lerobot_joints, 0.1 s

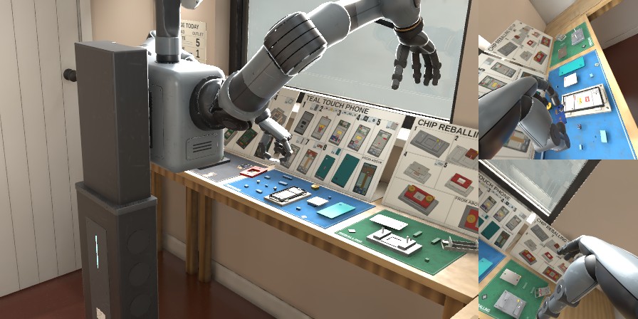R joints 51 132 -31 118 121 -61 18, 466 -421 437, 1 0 -100, 100 0 1, 96, tips 17 -13 122, 29 106 123, 6 107 125, -18 107 121. L joints 85 67 -101 127 63 -29 27, 486 35 107, 1 0 -100, -45 90 0, 18, tips 18 -22 108, 26 -69 109, 6 -45 65, -13 -42 58. Torso joints 644. Base. Camera -720 -1128 667, 63 70 -32, 75 -66 3
{"right_j1.pos": 51.0, "right_j2.pos": 132.5, "right_j3.pos": -31.3, "right_j4.pos": 117.6, "right_j5.pos": 120.7, "right_j6.pos": -61.5, "right_j7.pos": 17.9, "right_grip.pos": 100, "right_thumb_x.pos": 16.9, "right_thumb_y.pos": -12.7, "right_thumb_z.pos": 121.9, "right_index_x.pos": 29.1, "right_index_y.pos": 106.0, "right_index_z.pos": 123.5, "right_middle_x.pos": 5.6, "right_middle_y.pos": 107.0, "right_middle_z.pos": 124.6, "right_ring_x.pos": -18.0, "right_ring_y.pos": 106.8, "right_ring_z.pos": 121.1, "left_j1.pos": 84.6, "left_j2.pos": 67.5, "left_j3.pos": -100.6, "left_j4.pos": 127.3, "left_j5.pos": 63.3, "left_j6.pos": -28.7, "left_j7.pos": 26.9, "left_grip.pos": 19, "left_thumb_x.pos": 17.9, "left_thumb_y.pos": -22.3, "left_thumb_z.pos": 107.7, "left_index_x.pos": 26.0, "left_index_y.pos": -69.3, "left_index_z.pos": 109.3, "left_middle_x.pos": 5.6, "left_middle_y.pos": -44.7, "left_middle_z.pos": 65.0, "left_ring_x.pos": -13.4, "left_ring_y.pos": -41.7, "left_ring_z.pos": 58.2, "t1.pos": 643.7, "forward.pos": 0.0, "left.pos": 0.0, "turn_left.pos": 0.0}

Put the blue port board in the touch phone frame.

{"right_j1.pos": 51.0, "right_j2.pos": 132.4, "right_j3.pos": -31.2, "right_j4.pos": 117.6, "right_j5.pos": 120.7, "right_j6.pos": -61.5, "right_j7.pos": 18.0, "right_grip.pos": 100, "right_thumb_x.pos": 16.8, "right_thumb_y.pos": -12.7, "right_thumb_z.pos": 121.9, "right_index_x.pos": 29.1, "right_index_y.pos": 105.9, "right_index_z.pos": 123.5, "right_middle_x.pos": 5.6, "right_middle_y.pos": 107.0, "right_middle_z.pos": 124.6, "right_ring_x.pos": -18.0, "right_ring_y.pos": 106.8, "right_ring_z.pos": 121.1, "left_j1.pos": 83.6, "left_j2.pos": 60.2, "left_j3.pos": -102.4, "left_j4.pos": 125.3, "left_j5.pos": 62.1, "left_j6.pos": -26.2, "left_j7.pos": 23.1, "left_grip.pos": 3, "left_thumb_x.pos": 18.4, "left_thumb_y.pos": -24.8, "left_thumb_z.pos": 106.2, "left_index_x.pos": 26.0, "left_index_y.pos": -64.6, "left_index_z.pos": 107.6, "left_middle_x.pos": 5.6, "left_middle_y.pos": -44.7, "left_middle_z.pos": 64.9, "left_ring_x.pos": -13.2, "left_ring_y.pos": -41.0, "left_ring_z.pos": 58.7, "t1.pos": 643.8, "forward.pos": 0.0, "left.pos": 0.0, "turn_left.pos": 0.0}
